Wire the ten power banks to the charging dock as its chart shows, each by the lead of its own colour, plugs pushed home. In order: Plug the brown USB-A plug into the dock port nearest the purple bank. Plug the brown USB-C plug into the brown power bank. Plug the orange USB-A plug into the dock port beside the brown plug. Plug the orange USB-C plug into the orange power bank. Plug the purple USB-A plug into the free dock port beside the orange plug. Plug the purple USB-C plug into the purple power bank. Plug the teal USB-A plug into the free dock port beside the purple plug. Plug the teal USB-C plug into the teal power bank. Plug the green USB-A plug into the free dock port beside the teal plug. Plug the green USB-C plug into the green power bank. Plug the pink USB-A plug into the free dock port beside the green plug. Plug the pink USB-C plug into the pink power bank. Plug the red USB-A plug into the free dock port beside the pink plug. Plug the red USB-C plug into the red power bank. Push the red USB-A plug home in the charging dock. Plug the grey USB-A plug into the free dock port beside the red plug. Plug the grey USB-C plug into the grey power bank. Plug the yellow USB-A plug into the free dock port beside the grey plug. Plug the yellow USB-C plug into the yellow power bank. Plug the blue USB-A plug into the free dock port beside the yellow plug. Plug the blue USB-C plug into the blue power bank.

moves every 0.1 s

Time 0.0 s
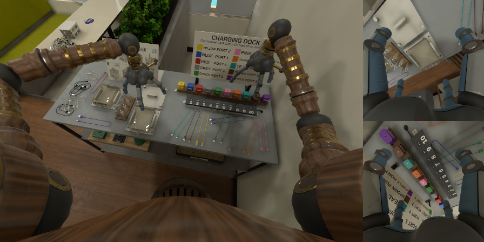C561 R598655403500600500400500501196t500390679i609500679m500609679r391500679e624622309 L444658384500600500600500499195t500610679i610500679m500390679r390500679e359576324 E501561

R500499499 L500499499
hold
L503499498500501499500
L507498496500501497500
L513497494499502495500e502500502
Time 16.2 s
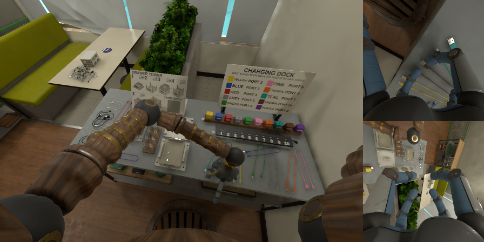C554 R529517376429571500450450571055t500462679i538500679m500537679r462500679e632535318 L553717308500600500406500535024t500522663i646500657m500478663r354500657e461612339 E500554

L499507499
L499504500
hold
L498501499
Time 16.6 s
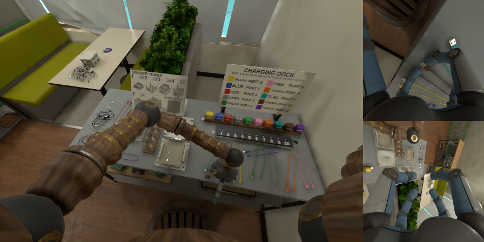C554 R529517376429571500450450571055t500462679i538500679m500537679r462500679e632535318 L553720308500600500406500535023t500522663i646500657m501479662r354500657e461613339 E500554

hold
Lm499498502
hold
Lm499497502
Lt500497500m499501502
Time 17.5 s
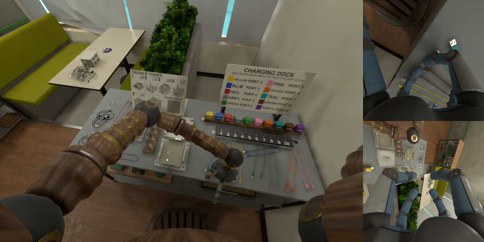C554 R529517376429571500450450571055t500462679i538500679m500537679r462500679e632535318 L553720308500600500406500535014t500517663i646500657m500483663r354500657e461613339 E500554

Lt500495500m500505500
Lt500495500m500505500
Lt500497497i498500502m499505496r502500502
Lt500494494i493500506m499510492r507500506
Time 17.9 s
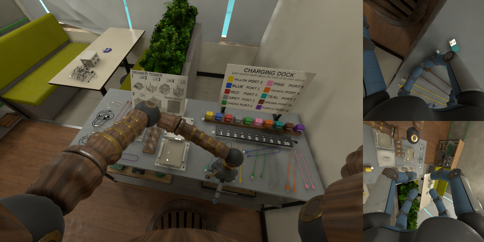C554 R529517376429571500450450571055t500462679i538500679m500537679r462500679e632535318 L553720308500600500406500535008t500513664i646500658m501485664r354500658e461613339 E500554

Lt500492491m499515487
Lt500494495i492500506m500510492r508500506
Lt500492494i492500506m500512491r508500506
Lt500495497i492500506m499508495r508500506
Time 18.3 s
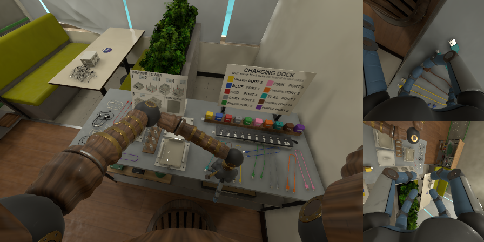C554 R529517376429571500450450571055t500462679i538500679m500537679r462500679e632535318 L553720308500600500406500535008t500513663i638500664m501485663r360500662e461613339 E500554

Li492500505r508500506
Lt500494496i492500505m499509494r508500506
Lt500493495i492500505m500511492
Lt500492494i492500505m500512491r508500506
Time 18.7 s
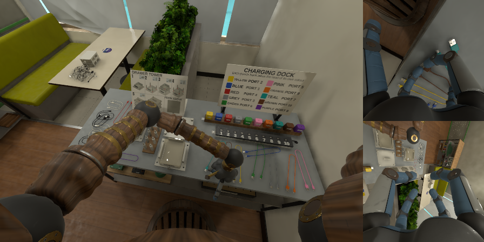C554 R529517376429571500450450571055t500462679i538500679m500537679r462500679e632535318 L553720308500600501406500535008t500513663i628500671m500485664r362500664e461613339 E500554

L499499499t500491493i492500504m500514490
L499498499t500490493m500515489
L499495499i496500502r508500506
L499492498i496500502r508500505
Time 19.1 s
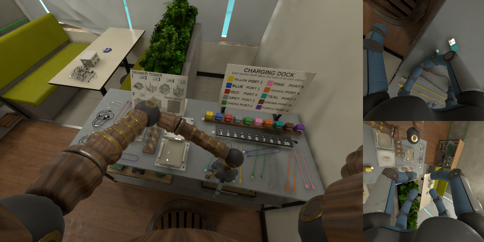C554 R529517376429571500450450571055t500462679i538500679m500537679r462500679e632535318 L553719308500600501406500535008t500513664i619500676m500485664r366500667e460613339 E500554

L499491499t500491493m500513490r508500505e502493503
L499491499t500494495i497500501m500510493
L499493499t500495496m499508494r506500503
L499494499r506500503
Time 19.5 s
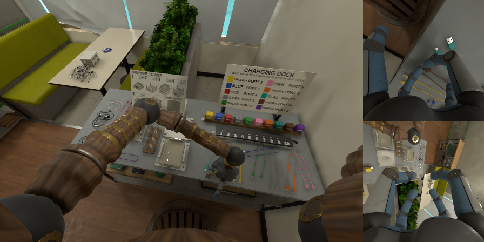C554 R529517376429571500450450571055t500462679i538500679m500537679r462500679e632535318 L553715308500600500406500535008t500513664i615500677m500485664r374500672e461610340 E500554

Lr506500503
Lr505500503
hold
hold
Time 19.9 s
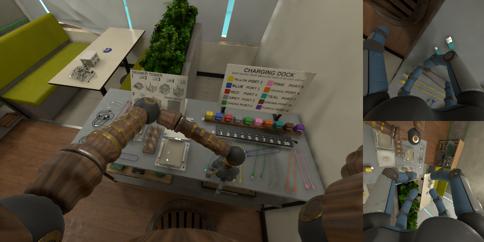C554 R529517376429571500450450571055t500462679i538500679m500537679r462500679e632535318 L553714308500600500406500535008t500513664i615500677m500485664r381500676e460610340 E500554

hold
L499495499
L499488499
L499479499
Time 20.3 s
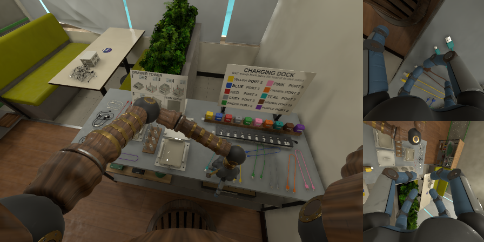C554 R529517376429571500450450571055t500462679i538500679m500537679r462500679e632535318 L553712308500600500406500535008t500513664i615500677m500485664r382500677e460609341 E500554

L499470499
L499461500e499479509
L499454499t500494495m500510493r499500499e500475510
L500448499t500493495m500511493e499475509
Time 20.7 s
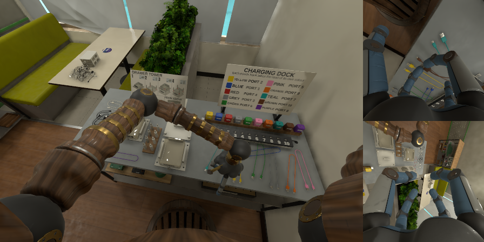C554 R529517376429571500450450571055t500462679i538500679m500537679r462500679e632535318 L553696308501600500406500535008t500513664i615500677m500485664r382500677e459601344 E500554

L499446499t500492494m500512491r500500499e499473509
L499445499t500491493m500514490r502500500e501471508
L499445499m500515489r503500501e501472507
L499444499t500490492m500516488e501472506
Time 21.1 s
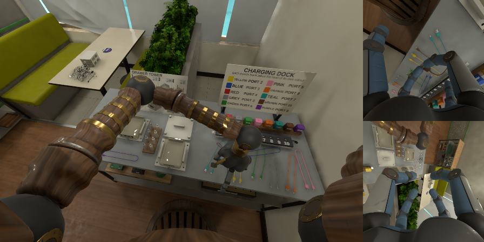C554 R529517376429571500450450571055t500462679i538500679m500537679r462500679e632535318 L553672308501600501406500535008t500513664i615500677m500485664r383500676e458588348 E500554

L499443499e499471506
L498441500500501499500e495471506
L497440501500501497500e490472506
L495439502499500495500e484473506
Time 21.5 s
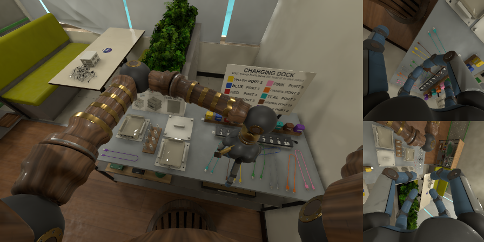C554 R529517376429571500450450571055t500462679i538500679m500537679r462500679e632535318 L553647308503600501407503536008t500513664i615500677m500485664r384500677e456576351 E500554

L495437503499500494500e483472505
Re499501501 L495436503500500493500e483472504
L494436504500500493500e483474503
L492440506501501493500e479475502
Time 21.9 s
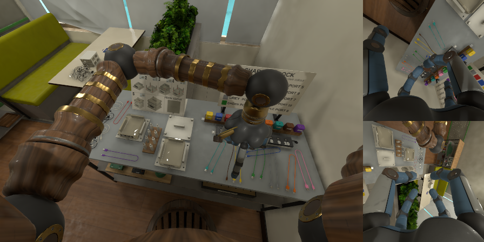C554 R529517376429571500450450571055t500462679i538500679m500537679r462500679e633535318 L551620310514599501407513536008t500513664i615500677m500485664r384500677e448563352 E500554

L488445511502504493500e472477502
L477457522506509492500e459487501
L466467533511514490500
L459476540513518490500
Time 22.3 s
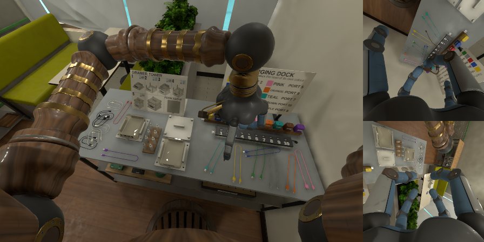C554 R529517376429571500450450571055t500462679i538500679m500537679r462500679e632535318 L542600320527596507415520549008t500513664i615500677m500485664r384500677e430556353 E500554

L456478543514520491500
L458477543514520491500e428515486
L460474541513520492500
L462471540513520493500
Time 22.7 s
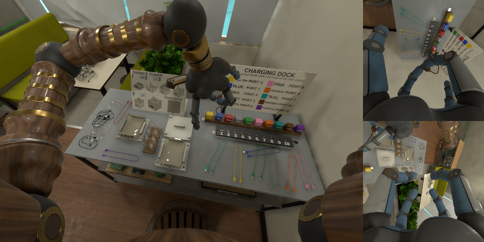C554 R529517376429571500450450571055t500462679i538500679m500537679r462500679e633535318 L526590339543589515437518576008t500513664i615500677m500485664r384500677e400562347 E500554

L464469540512520493500
L465466539510520493500
L465464539509520493500
L466463538509520492500e477516486
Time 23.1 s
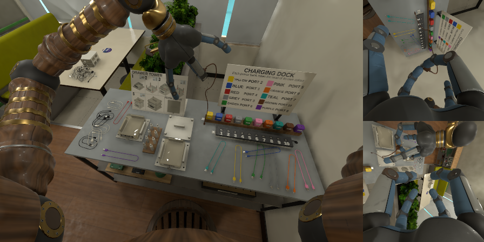C554 R529517376429571500450450571055t500462679i538500679m500537679r462500679e633535318 L511575357557581513466509593008t500513664i615500677m501485664r384500677e382571339 E500554

L467461537508519492500e484512490
L469460535507518492500e495507496
R498500498 L473462532506517493500e500502500
R492507498 L481471524505512494500
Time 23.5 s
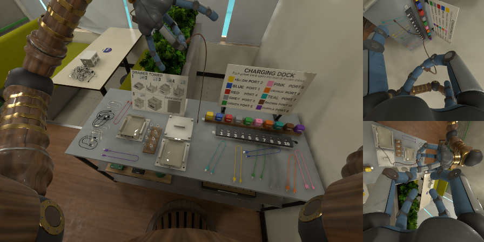C554 R529517376429571500450450571055t500462679i538500679m500537679r462500679e634535318 L498557373569572503494501600008t500513664i615500677m501485664r384500677e378574336 E500554

R485514499 L488481515503508496500
R477522499e495511509 L494491506
R470529499e494513510 Lm498516488
R468532499e493515511 Lt500492494m498514490r501500500
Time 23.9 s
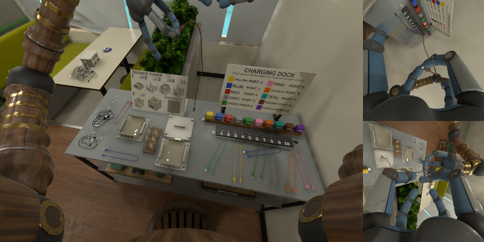C554 R520527376429571500450450571055t500462679i538500679m500537679r462500679e632539320 L495552377571570500502499600008t500513664i615500677m500485664r384500677e379573337 E500554

R469530499e491514512 Lt500494496i499500500m498510493
R476522499 Lt500495496m499508494
R485514499
R493506498 Li501500500m500508494
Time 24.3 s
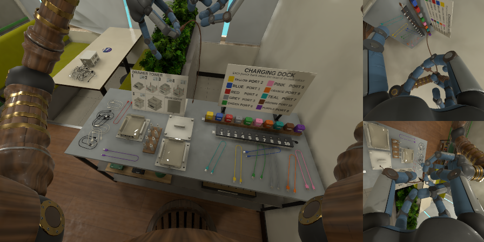C554 R509537377430571500450450571055t500462679i538500679m500537679r462500679e630543324 L495552377571570500501499600008t500513664i614500677m499485664r385500677e379573337 E500554

hold
hold
hold
hold
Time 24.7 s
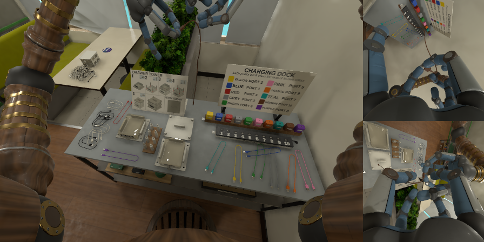C554 R509538377429571500450450571055t500462679i538500679m500537679r462500679e629544324 L495552377571570500501499600008t500513664i615500677m499485664r385500677e379573337 E500554

hold
hold
hold
R501500499
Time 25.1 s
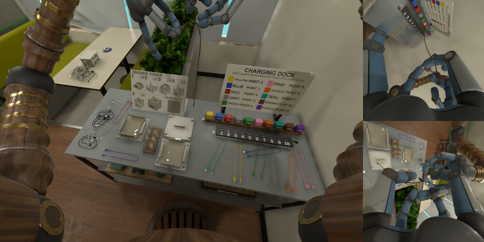C554 R509538377429571500450450571055t500462679i538500679m500537679r462500679e629544324 L495552377571570500501499600008t500513664i615500677m499485664r385500677e379573337 E500554

hold
hold
hold
hold
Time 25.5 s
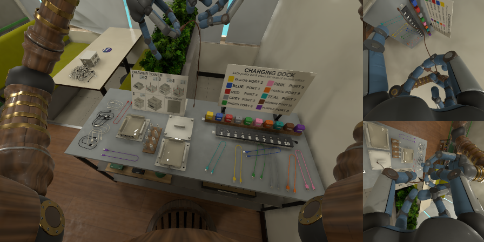C554 R509538377429571500450450571055t500462679i538500679m500537679r462500679e629544324 L495552377571570500501499600008t500513664i615500677m499485664r385500677e379573337 E500554

hold
hold
hold
hold
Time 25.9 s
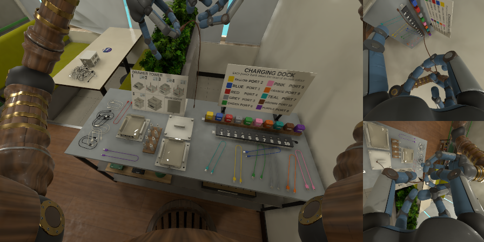C554 R509538377429571500450450571055t500462679i538500679m500537679r462500679e630544324 L495552377571570500501499600008t500513664i615500677m499485664r385500677e379573337 E500554

hold
hold
hold
hold
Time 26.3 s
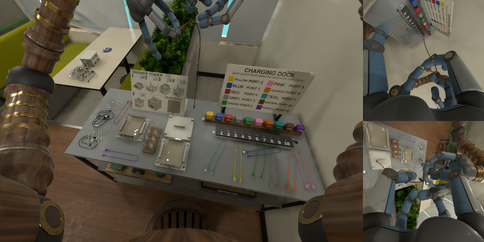C554 R509538377429571500450450571055t500462679i538500679m500537679r462500679e630544324 L495552377571570500501499600008t500513664i615500677m499485664r385500677e379573337 E500554

hold
hold
hold
hold
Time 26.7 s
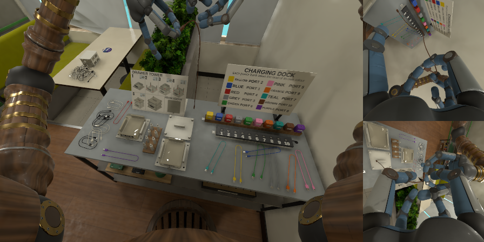C554 R509538377429571500450450571055t500462679i538500679m500537679r462500679e630544324 L495552377571570500501499600008t500513664i615500677m499485664r385500677e379573337 E500554

hold
hold
R496502498t500502500i498500500m500498500r502500500
R493506498499499501500t500505500i495500500m500495500r504500500
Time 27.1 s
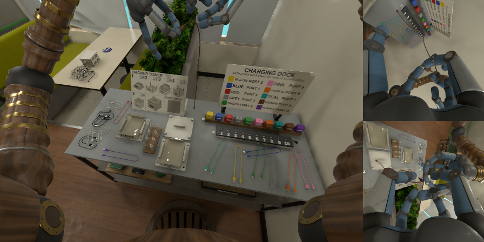C554 R509538377429571500450450571055t500463679i538500679m500537679r462500679e629544324 L495552377571570500501499600008t500513664i615500677m499485664r385500677e379573337 E500554

R489510499
R486513500498499501500t500505500i495500500m500495500r504500500
R484514499498498501500t500505500i495500500m500495500r504500500 Lm501508494r499500500
R485513499499498501500t500505500i495500500m500495500r504500500e491509509
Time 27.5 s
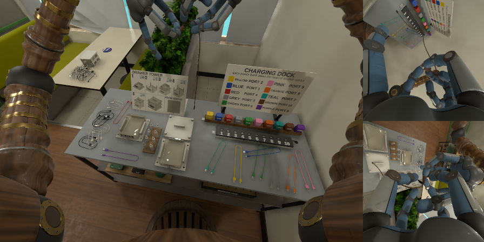C554 R503544377428570496449451571043t500469679i532500679m500531679r467500679e626548327 L495552377571570500501499600008t500513664i615500677m500485664r385500677e379573337 E500554

R488510499499498501500t500505500i495500500m500495500r505500500e494507506
R492507498499499501500t500505500i495500500m500495500r505500500
R496504498t500505500i495500500m500495500r505500500 L500499498
Rt500505500i495500500m500494500r505500500
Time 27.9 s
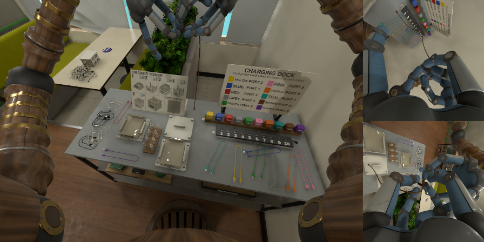C554 R499548377427569494449451571031t500475679i526500679m500526679r473500679e625550329 L495553377571570500501499600008t500513664i615500677m501485664r384500677e379573337 E500554

Rt500505500i495500500m500494500r505500500
Rt500505500i494500500m499494500r505500500 Lt500493495m500510493
R499500498t500505500i494500500m499493499r505500500 Lt500492494m499511492
Rt500505500i494500500m499492499r505500500 Lm499513490
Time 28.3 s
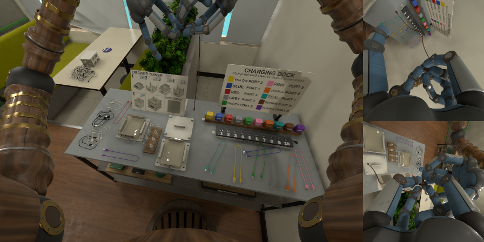C554 R499547377427568495449451571022t500481679i521500679m501522680r477500679e625551329 L495553377571570500501499600008t500513664i615500677m501485664r384500677e379574337 E500554

Rt500500499i494500500m499492499r505500500 Lt500491492m500514489
Rt500499500i494500500m499491499r506500500 Lt500490492m500515489
Ri493500500m499490498r506500500
Ri499500499m499489498r506500500
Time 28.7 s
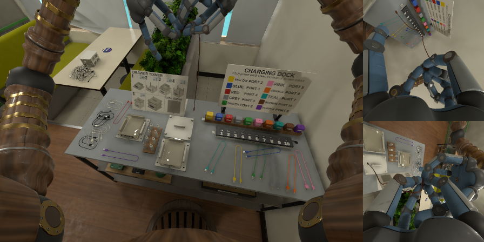C554 R499547377427568495449451571018t500480679i515500681m501518682r484500680e625550329 L495553377571570500501499600008t500513664i615500677m500485664r384500677e379574337 E500554

Rm499489497r501500499
Rt500503499i494500497m499493496r504500498
Rt500506497i489500496m498490494r508500496
Rr509500496
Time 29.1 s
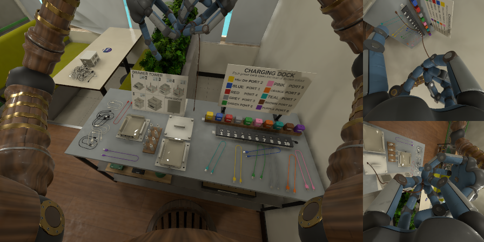C554 R499547377427568495449451571012t500481680i513500680m501513680r485500680e625551329 L495553377571570500501499600008t500513664i615500677m500485664r384500677e379574337 E500554

Rt500506497i491499496m499494497
Lt500493494m499511492
L499498498t500498499m500503498
Ri492498496 L496499498t500501500m500499500
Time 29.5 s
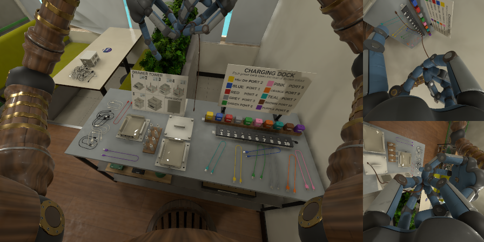C554 R499547377427568495449451571011t500482679i513501680m501513680r485500680e625550329 L495553377571570500501499600008t500513664i615500677m501485664r384500677e379574337 E500554

L490500499t500502500m500498500
L483500500t500503500m500497500
Rt500504498i493498496m500496498r507499496 L477497505t500506500i511500494m500494500r489500494
Ri493497496 L474493510t500511499i517500491m500490499r483500491
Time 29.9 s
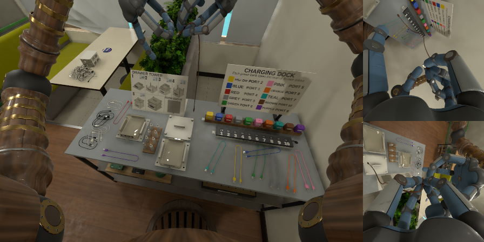C554 R499548377427569494449451571012t500481679i513500680m501513680r485500680e625551329 L488552378572570500501499600014t500516664i617500676m501482664r383500676e376575335 E500554

L478490512t500514499i517500490m500487499r483500490e494493497
L484491510i516500489r484500490
L492494505i514500490m500494500r486500490
Lr489500491
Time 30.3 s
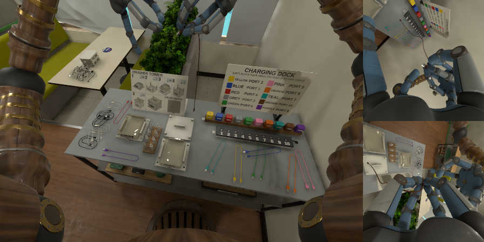C554 R499547377428569494449452571012t500481679i513500680m501512680r485499679e625550329 L481549383572570500501499600040t500530663i638500663m501470663r360500663e374572334 E500554

Li507500494
Li503500497r498500498
Lr497500497
Lr497500497
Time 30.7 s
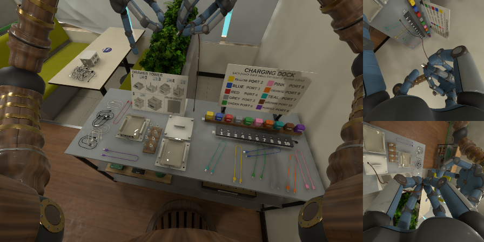C554 R499547377427569494449451571012t500481679i513500680m501512680r485499679e625550329 L481549383571570500501499600041t500530663i645500658m501470663r359500662e374572334 E500554

Lr495500496
hold
Lr495500496
Lr496500496
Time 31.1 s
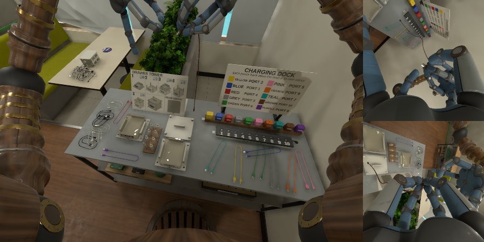C554 R499547377427569494449451571012t500481679i513500680m501512680r485499679e625550329 L481549383571570500501499600041t500530663i645500658m501470663r356500660e374572334 E500554

Lr498500498
hold
hold
hold
L498505501496498498500
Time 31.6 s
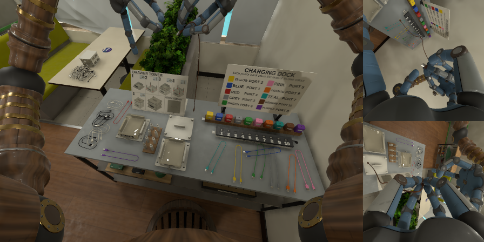C554 R499547377427569494449451571012t500481679i513500680m501512680r485499679e625550329 L481549383572570500501500600041t500530663i645500658m501470663r354500658e374572334 E500554

L494513506491495496500
R500499499500501500500 L489523512485492493500
R500499500500503499500 L486531517479489491500e497533492
R502499501499508497500 L484535519475487491500
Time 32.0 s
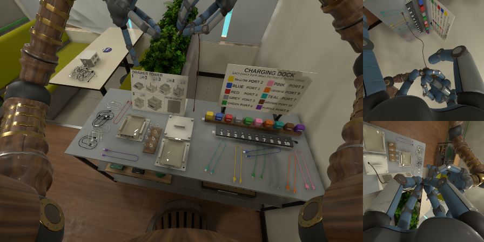C554 R499547378428569497451452573012t500481679i513500680m501512680r485499679e625550329 L476560389579561493488526596041t500530663i645500658m501470663r354500658e373583331 E500554

R505499502498515495500 L484536517474487491500
R508498502497523493500e510467484 L487536514473488492500
R510497503497528492500e510456479 L489536513473489493500
R511497504498530493500t500506497i492498496r508499496e507454478 L491535511472489493500
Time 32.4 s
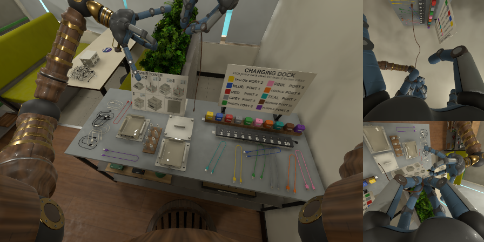C554 R503547381439577518475460588012t500481679i513500680m501512680r485499679e630536321 L471576396588546486478565573041t500530663i645500658m501470663r354500658e372598326 E500554

R510498505499531495500i491497496e502457480 L491535510472489494500
R509499506500531496500e497470488 L493536509472490495500
R509499506500531497500e494483497 L494536507471491495500
R509498507502531499500e491495506 L496537506470491495500
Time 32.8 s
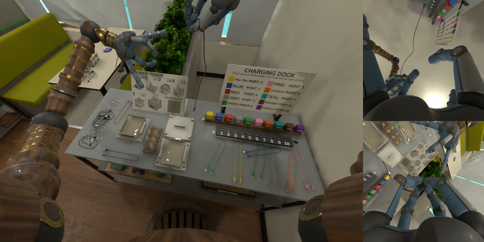C554 R508547385457580542516461591012t500481679i513500680m501512680r485499679e630522315 L468591400594530482477591534041t500530663i645500658m501470663r354500658e374610322 E500554

R509498507503531500500e488505514 L497536503470491495500
R509500506504531501500e486505515 L499536500470492496500
R508499505506531502500e484503516 L501535498470493496500
R508498504507530503500e483498514 L503535495470494496500
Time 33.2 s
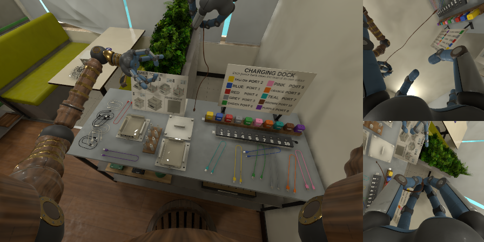C554 R513547389479575562556457571012t500481679i513500680m501512680r485499679e625522320 L468607401597515483482597486041t500530663i645500658m501470663r354500658e376622315 E500554

R508499504508527503500e481503517 L504535493470495496500
R506500503506520503500e482504515 L506535491469495496500
R504500502504513502500 L509536490469495496500
R502500500502507500500 L511536487469496495500e508525481
